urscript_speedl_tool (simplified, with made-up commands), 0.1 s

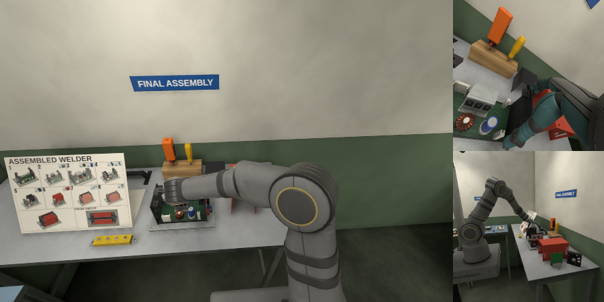R -115 559 430, -6 99 12, 32 -9 94, 81, tips 13 -16 101, 18 94 101, 3 95 102. Base. Camera 713, 0 64 77, 100 0 0

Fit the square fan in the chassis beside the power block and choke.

speedl(in_tool([-0.148, 0.164, -0.066, 0.02, 0.09, 0.09]), a=5)
rq_move(0)
set_thumb([0.000, 0.000, 0.000])
set_index([0.000, 0.000, 0.000])
set_middle([0.000, 0.000, 0.000])
set_base([0.000, 0.000, 0.00])
